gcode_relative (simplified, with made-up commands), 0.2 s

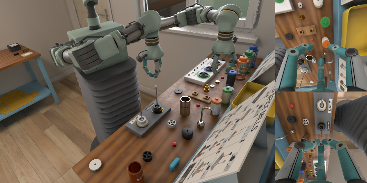R 404 108 255, 0 0 -100, -97 25 0, 7, tips 0 -12 146, 10 6 146, -10 5 146. L 556 379 236, 0 0 -100, 81 59 0, 47, tips 0 32 147, 27 -16 147, -28 -16 147. Base. Camera 1023 -326 680, -73 39 -56, 54 84 -11

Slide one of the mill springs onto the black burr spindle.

T1 G91 G1 X-1.1 Y3.4 Z-10.1 A0.0 B0.0 C0.0 S0.0
T2 G91 G1 X0.0 Y0.0 Z0.0 A0.0 B0.0 C0.0 S47.5
